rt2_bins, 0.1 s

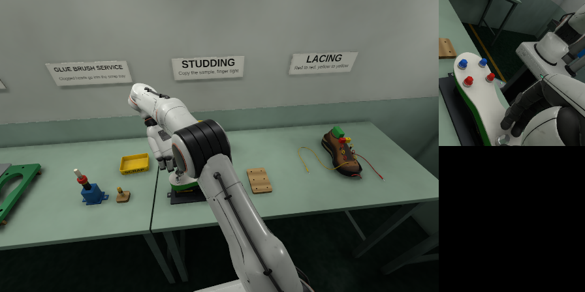R 600 180 155, 1 1 -100, -89 -45 -1, 22, tips 21 45 177, 34 88 178, 9 88 178, -14 57 94, -30 56 84. Base. Camera 24 139 761, 73 -17 -67, -22 -97 0

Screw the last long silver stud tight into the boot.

0 128 128 128 127 129 169 214 128 128 128 128 128 128 128 128 128 128 128 128 128 128 128 128 128 128
